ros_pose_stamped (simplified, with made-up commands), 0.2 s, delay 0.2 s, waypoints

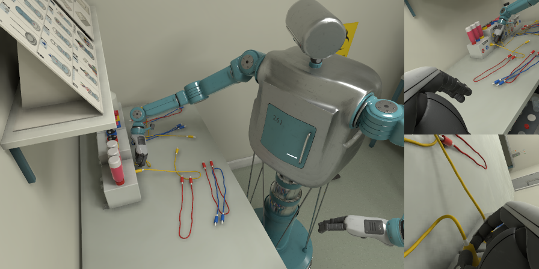R 500 -478 38, 42 -5 -90, 24 97 6, 0, tips 23 37 106, 18 59 108, 7 45 63. L 291 328 250, -18 -34 -92, -64 75 -15, 96, tips 15 12 123, 21 -106 124, 4 -106 125. Base. Camera 884 410 978, -51 -58 -64, -75 66 0
right_pose: {position: {x: 0.4998, y: -0.4776, z: 0.0383}, orientation: {x: 0.123, y: 0.968, z: 0.003, w: 0.218}}
right_gripper: {position: 0.0000}
right_thumb: {thumb_x: 0.0230, thumb_y: 0.0370, thumb_z: 0.1063}
right_index: {index_x: 0.0184, index_y: 0.0587, index_z: 0.1080}
right_middle: {middle_x: 0.0065, middle_y: 0.0453, middle_z: 0.0629}
left_pose: {position: {x: 0.2908, y: 0.3283, z: 0.2503}, orientation: {x: 0.325, y: -0.926, z: 0.132, w: 0.143}}
left_gripper: {position: 0.0960}
left_thumb: {thumb_x: 0.0152, thumb_y: 0.0120, thumb_z: 0.1231}
left_index: {index_x: 0.0212, index_y: -0.1057, index_z: 0.1242}
left_middle: {middle_x: 0.0041, middle_y: -0.1062, middle_z: 0.1253}
base: {forward: 0.0000, left: 0.0000, turn_left: 0.000}

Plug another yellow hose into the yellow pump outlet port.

right_pose: {position: {x: 0.5113, y: -0.4861, z: 0.0425}, orientation: {x: 0.126, y: 0.967, z: 0.001, w: 0.223}}
right_thumb: {thumb_x: 0.0228, thumb_y: 0.0631, thumb_z: 0.0863}
right_index: {index_x: 0.0254, index_y: 0.0310, index_z: 0.0850}
left_pose: {position: {x: 0.2921, y: 0.3270, z: 0.2501}, orientation: {x: 0.331, y: -0.924, z: 0.130, w: 0.143}}
base: {forward: -0.0004, left: 0.0000, turn_left: 0.000}
